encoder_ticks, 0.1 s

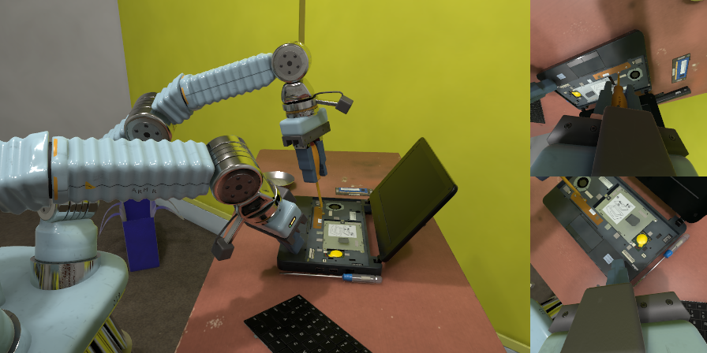R joints 9 32 33 82 -16 47 -33, 637 -53 40, 36 50 -79, 81 -58 0, 0. L joints -31 54 -51 29 21 94 149, 668 113 106, 22 -3 -97, 54 83 10, 25. Torso joints 244. Camera 666 -682 415, -11 92 -37, 99 12 -1
2145,2413,2423,2977,1865,2581,1668,0,1694,2666,1470,2373,2288,3123,3745,25,244

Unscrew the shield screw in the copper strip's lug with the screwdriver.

2145,2416,2422,2979,1864,2580,1667,0,1720,2673,1522,2320,2251,3153,3413,0,244
